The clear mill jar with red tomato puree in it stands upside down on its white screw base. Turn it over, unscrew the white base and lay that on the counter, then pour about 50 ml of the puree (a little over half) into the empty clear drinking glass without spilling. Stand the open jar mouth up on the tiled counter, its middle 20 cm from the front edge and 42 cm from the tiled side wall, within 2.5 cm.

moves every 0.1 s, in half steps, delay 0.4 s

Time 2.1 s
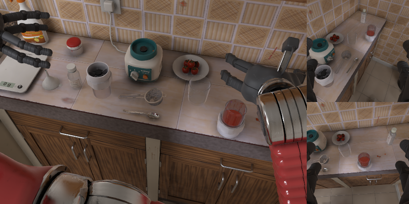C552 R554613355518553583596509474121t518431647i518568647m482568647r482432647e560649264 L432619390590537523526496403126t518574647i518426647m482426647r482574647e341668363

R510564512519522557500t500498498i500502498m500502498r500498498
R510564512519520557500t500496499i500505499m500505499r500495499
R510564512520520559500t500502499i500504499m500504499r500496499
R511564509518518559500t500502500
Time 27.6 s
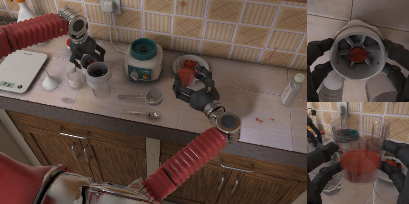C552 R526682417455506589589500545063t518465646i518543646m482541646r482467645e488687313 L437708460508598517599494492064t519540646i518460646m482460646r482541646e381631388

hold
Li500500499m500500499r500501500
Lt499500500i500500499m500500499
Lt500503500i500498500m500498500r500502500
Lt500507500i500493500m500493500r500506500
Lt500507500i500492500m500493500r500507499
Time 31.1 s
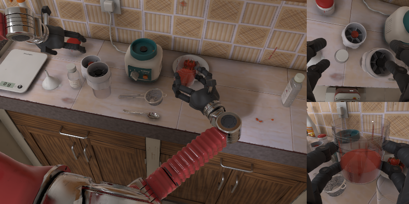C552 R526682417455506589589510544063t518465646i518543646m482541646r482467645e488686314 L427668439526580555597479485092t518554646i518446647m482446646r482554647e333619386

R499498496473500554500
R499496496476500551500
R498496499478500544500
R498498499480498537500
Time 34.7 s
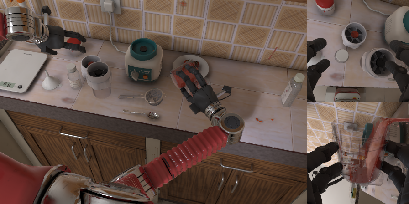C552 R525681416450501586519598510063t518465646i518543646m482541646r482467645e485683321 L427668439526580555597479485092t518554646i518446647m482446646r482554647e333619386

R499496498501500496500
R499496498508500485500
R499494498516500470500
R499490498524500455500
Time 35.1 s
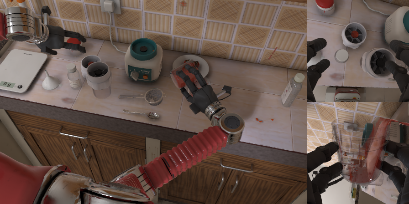C552 R525681416450501586519598510063t518465646i518543646m482541646r482467645e485683321 L427668439526580555597479485092t518554646i518446647m482446646r482554647e333619386

R499486498529500443500
R499486498535500435500
R499486498536500433500
R499488498535500431500e502506487
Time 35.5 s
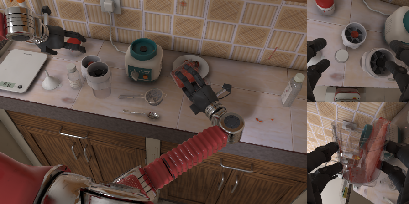C552 R525681416450502587529594515063t518465646i518543646m482541646r482467645e485683321 L427668439526580555597479485092t518554646i518446647m482446646r482554647e333619386

R499492498535500431500e500506487
R498494499535500435500
R499496498531500444500
R499496498524500455500
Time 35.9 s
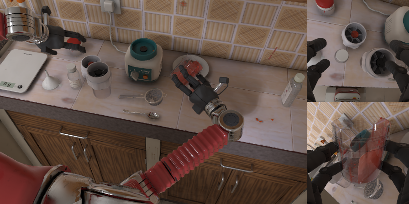C552 R525679416452504587570562536063t518465646i518543646m482541646r482467645e487685318 L427668439526580555597479485092t518554646i518446647m482446646r482554647e333619386

R501496498517500468500
R499496498509500483500
hold
hold
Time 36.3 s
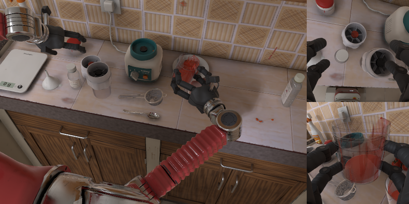C552 R524678416454505589588517545063t518465646i518543646m482541646r482467645e487686315 L427668439526580555597479485092t518554646i518446647m482446646r482554647e333619386

hold
hold
R501496498
R515498502500506500500
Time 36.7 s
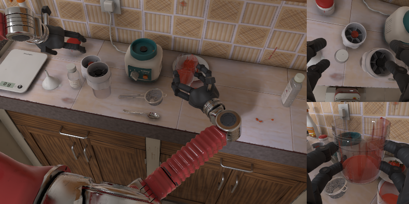C552 R525678416455506589589505545063t518465646i518543646m482541646r482467645e488687313 L427668439526580555597479485092t518554646i518446647m482446646r482554647e333619386

R535500504499512498500
R562500512501522498500
R589502517501532498500
R605504520501538498500
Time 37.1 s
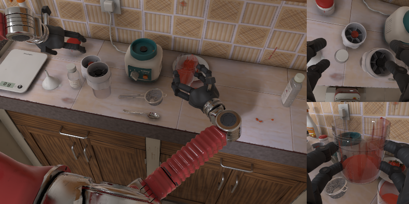C552 R525678416455506589589505545063t518465646i518543646m482541646r482467645e488687313 L427668439526580555597479485092t518554646i518446647m482446646r482554647e333619386

R613506522499542496500e516486526
R614510524501542496500
R606522524501540496500
R594548519499534498500
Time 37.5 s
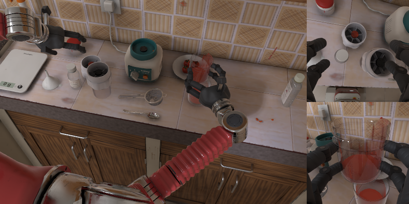C552 R540679419471506596596503529063t518465646i518543646m482541646r482467645e490686315 L427668439526580555597479485092t518554646i518446647m482446646r482554647e333619386

R580574515499526498500
R566594511499520498500
R552596511499516498500
R533590507500512500500
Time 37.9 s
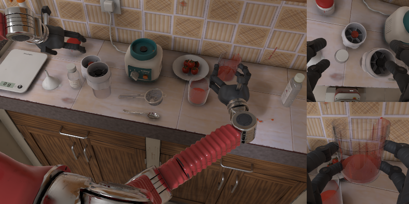C552 R563683425499506600600501501063t518465646i518543646m482541646r482467645e495683320 L427668439526580555597479485092t518554646i518446647m482446646r482554647e333619386

R517574501
R506550498
R501530498
R499512498
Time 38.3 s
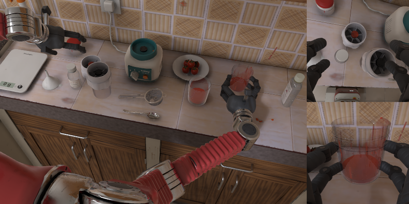C552 R576702428511506599599500489063t518465646i518543646m482541646r482467645e503679323 L427668439526580555597479485092t518554646i518446647m482446646r482554647e333619386

hold
R500496500
hold
hold
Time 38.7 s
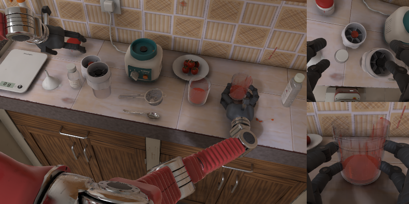C552 R578712428513505599599500487063t518465646i518543646m482541646r482467645e509677324 L427668439526580555597479485092t518554646i518446647m482446646r482554647e333619386

R499500498
R499506498
R499508498
R499508498
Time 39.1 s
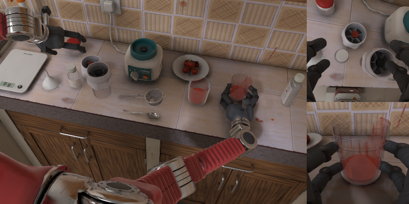C552 R578713428513506599599500487063t518465646i518543646m482541646r482467645e510676324 L427668439526580555597479485092t518554646i518446647m482446646r482554647e333619386

R499496498
hold
hold
hold
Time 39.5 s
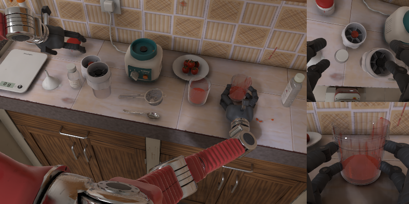C552 R578714428513505599599500487063t518465646i518543646m482541646r482467645e511676325 L427668439526580555597479485092t518554646i518446647m482446646r482554647e333619386

hold
hold
Rt500525493i500462491m500463490r500534489
Rt500504499i500493500m500493500r500507499
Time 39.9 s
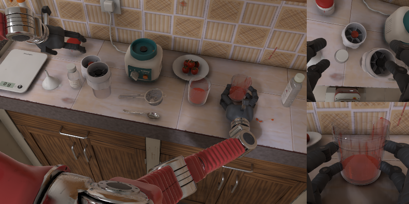C552 R578714428513506599599500487063t518465646i518543646m482541646r482467645e510676324 L427668439526580555597479485092t518554646i518446647m482446646r482554647e333619386

Rt500499500i500500501m500501500r500500501
Ri500501500
Rt500499500r500500499
Rm500499500r500500499
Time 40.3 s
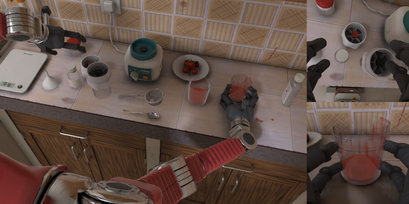C552 R578714428513506599599500487063t518465646i518544646m482542646r482467645e510676324 L427668439526580555597479485092t518554646i518446647m482446646r482554647e333619386

Rt500497500i500503500m500503500r500497499
Rt500492500i500505500m500505500r500490500
Rt500492500i500505500m500506500r500489501
Rt500495500i500502500m500502500r500493501
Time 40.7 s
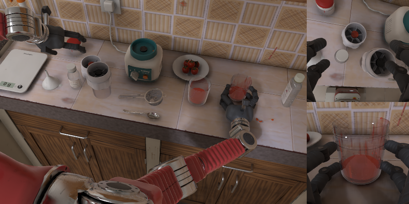C552 R578714428513506599599500487068t518462646i518546646m482544647r482465646e510676324 L427668439526580555597479485092t518554646i518446647m482446646r482554647e333619386

R498496494i500501500m500501500r500496501
R498496486t500496500i500504500m500503500r500495500
R495492470t500493500i500507500m500507500r500493500
R493482450498502501500i500505500m500506500
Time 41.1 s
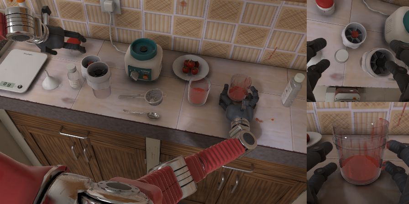C552 R578714428513506599599500487080t518455646i518550647m482549647r482456646e510676325 L427668439526580555597479485092t518554646i518446647m482446646r482554647e333619386

R492470431496502499500i500502500m500503500r500496500
R491458421492500500500i500499500m500499500e454546430
R489446416486500502500i500498500e466544416
R488432420478500503500i500497500e475534424
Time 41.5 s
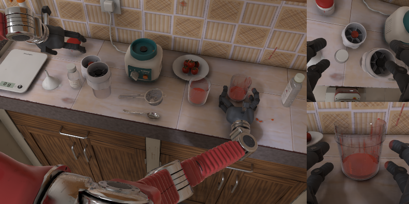C552 R577713424513506599599500487089t518450646i518555647m482553647r482450646e508678323 L427668439526580555597479485092t518554646i518446647m482446646r482554647e333619386

R491422430476498503500e486520446
R494430447478498503500
R498446465480500504500
R499468482488500502500
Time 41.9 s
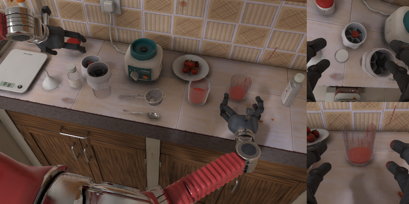C552 R576706410514513598599500486092t518448646i518555647m482554647r482448647e498687309 L427668439526580555597479485092t518554646i518446647m482446646r482554647e333619386

hold
hold
hold
hold
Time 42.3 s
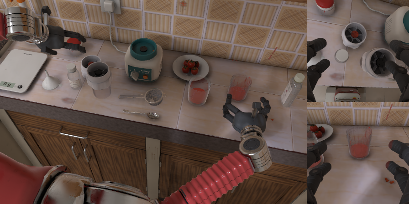C552 R574693398513531594599500486090t518448646i518553647m482553647r482447647e497690301 L427668439526580555597479485092t518554646i518446647m482446646r482554647e333619386

hold
hold
hold
hold
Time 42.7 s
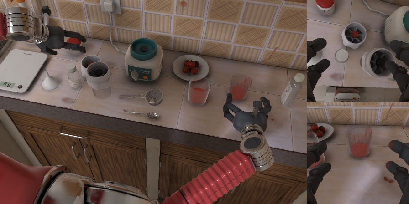C552 R574692398513531594599499487090t518448646i518553647m482553647r482447647e497690301 L427668439526580555597479485092t518554646i518446647m482446646r482554647e333619386

hold
hold
hold
hold
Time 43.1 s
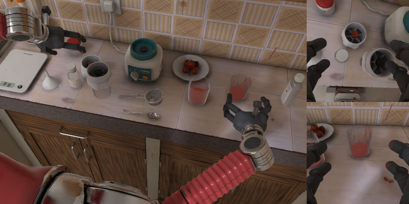C552 R574692398513531594599499487090t518448646i518553647m482553647r482447647e497690301 L427668439526580555597479485092t518554646i518446647m482446646r482554647e333619386

hold
hold
hold
hold
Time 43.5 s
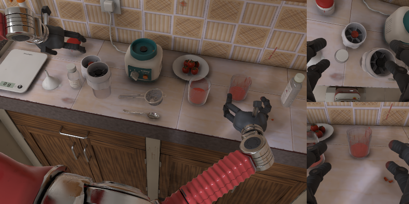C552 R574692398513531594599499487090t518448646i518553647m482553647r482447647e497690301 L427668439526580555597479485092t518554646i518446647m482446646r482554647e333619386

hold
hold
hold
hold
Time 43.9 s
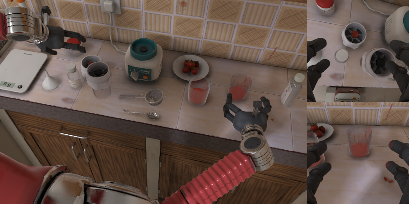C552 R574692398513531594599499487090t518448646i518553647m482553647r482447647e497690301 L427668439526580555597479485092t518554646i518446647m482446646r482554647e333619386

done
